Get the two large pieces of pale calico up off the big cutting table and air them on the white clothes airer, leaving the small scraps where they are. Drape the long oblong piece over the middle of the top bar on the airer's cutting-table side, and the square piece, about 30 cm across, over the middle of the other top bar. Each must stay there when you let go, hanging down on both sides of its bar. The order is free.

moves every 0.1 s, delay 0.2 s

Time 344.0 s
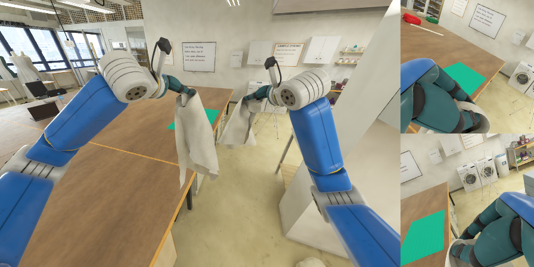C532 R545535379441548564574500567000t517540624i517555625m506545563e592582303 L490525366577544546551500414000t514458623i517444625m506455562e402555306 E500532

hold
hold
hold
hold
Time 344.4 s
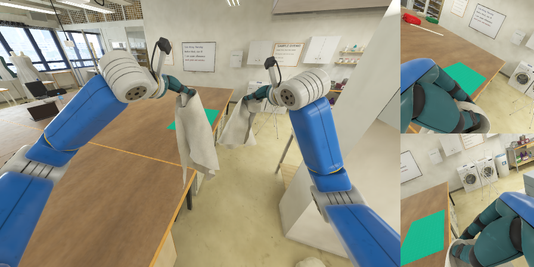C532 R545535379441548564574500568000t517540624i517555625m506545563e592582303 L490525366577544546551500414000t514458623i517444625m506455562e402555306 E500532

hold
hold
hold
hold
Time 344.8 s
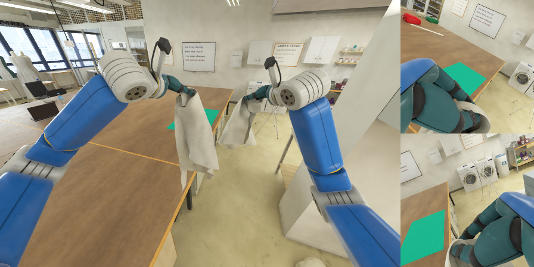C532 R545535379441548564574500568000t517540624i517555625m506545563e592582303 L490525366577544546551500414000t514458623i517444625m506455562e402555306 E500532

hold
hold
hold
hold
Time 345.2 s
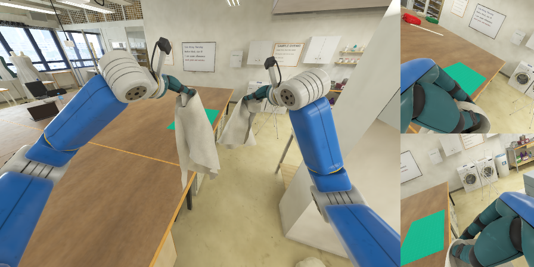C532 R545535379441548564574500568000t517540624i517555625m506545563e592582303 L490525366577544546551500414000t514458623i517444625m506455562e402555306 E500532

hold
hold
hold
hold
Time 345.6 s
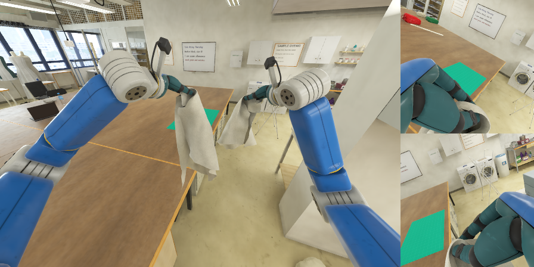C532 R545535379441548564574500568000t517540624i517555625m506545563e592582303 L490525366577544546551500414000t514458623i517444625m506455562e402555306 E500532

hold
B501500500
B504499499
B508498499
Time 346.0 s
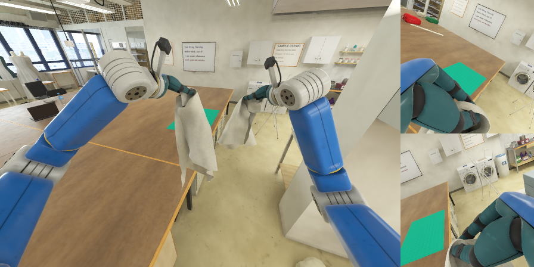C532 R545535379441548564574500568000t517540624i517555625m506545563e592582303 L490525366577544546551500414000t514458623i517444625m506455562e402555306 E500532

B513498498
B517497497
B520496497
B524495496
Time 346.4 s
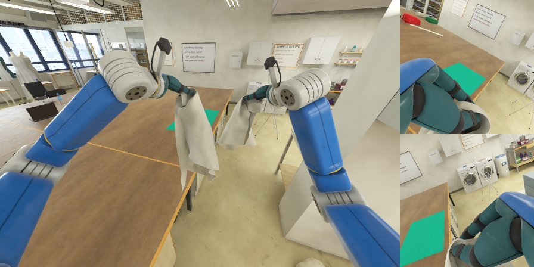C532 R545534379441548565574500568000t517540624i517555625m506545563e592582305 L490524366577544546551500414000t514458623i517444625m506455562e402555307 E500532

B528495495
B532495495
B535494495
B538493494
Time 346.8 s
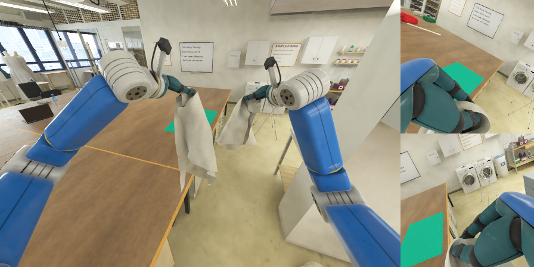C532 R545535379441548564574500568000t517540624i517555625m506545563e592582304 L490525366577544546551500414000t514458623i517444625m506455562e402555306 E500532

B542492493
B546491492
B550490492
B551490492
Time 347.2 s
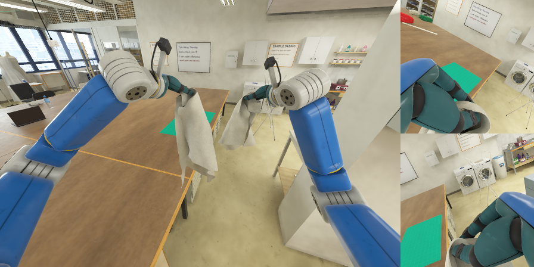C532 R545534379441548565574500568000t517540624i517555625m506545563e592582304 L490525366577544546551500414000t514458623i517444625m506455562e402555307 E500532

B555490491
B558489490
B561488490
B563488489
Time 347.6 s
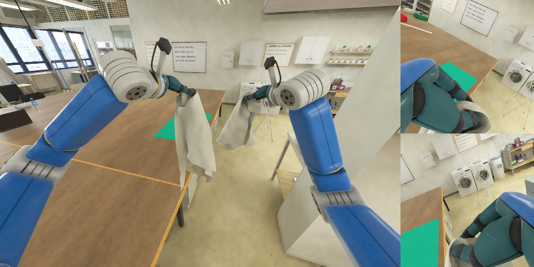C532 R545535379441548564574500568000t517540624i517555625m506545563e592582304 L490525366577544546551500414000t514458623i517444625m506455562e402555306 E500532

B565488489
B568487489
B570486489
B572486488
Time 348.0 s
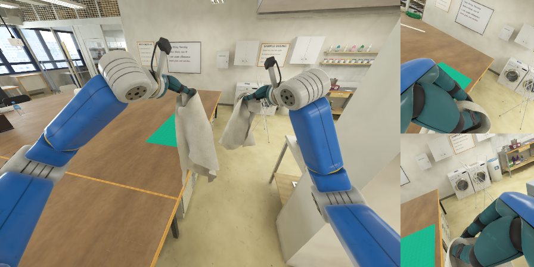C532 R545535379441548564574500568000t517541624i517555625m506545563e592582304 L490525366577544546551500414000t514458623i517444625m506455562e402555306 E500532

B572486488
B574486488
B575486488
B577486487
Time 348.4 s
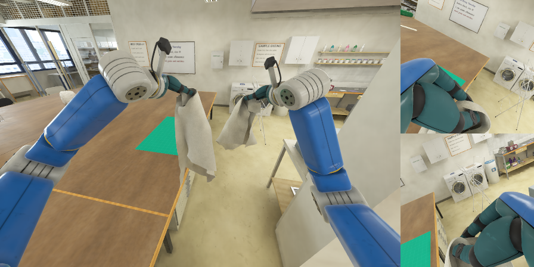C532 R545535379441548564574500568000t517541624i517555625m506545563e592582304 L490525366577544546551500414000t514458623i517444625m506455562e402555306 E500532

B577485487
B577485487
B578485487
B579485487
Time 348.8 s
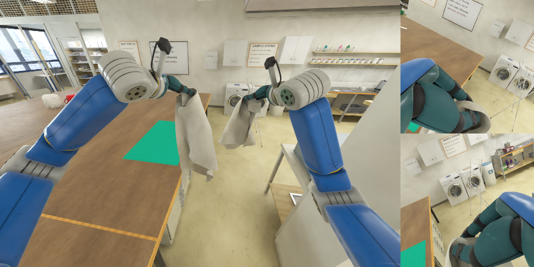C532 R545535379441548564574500568000t517541624i517555625m506545563e592582303 L490525366577544546551500414000t514458623i517444625m506455562e402555306 E500532

B579484487
B580484487
B578485487
B578485487
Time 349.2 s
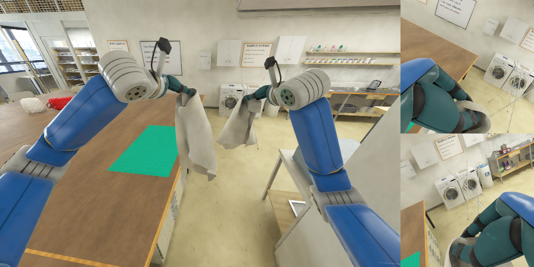C532 R545534379441548564574500568000t517541624i517555625m506545563e592582304 L490525366577544546551500414000t514458623i517444625m506455562e402555306 E500532

B576485488
B576486488
B575486488
B573486488
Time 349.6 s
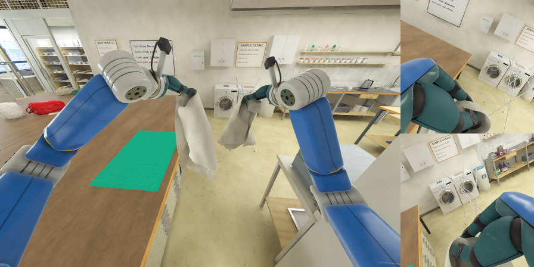C532 R545535379441548564574500568000t517541624i517555625m506545563e592582303 L490525366577544546551500414000t514458623i517444625m506455562e402555305 E500532

B571486488
B570486488
B568487489
B566487489
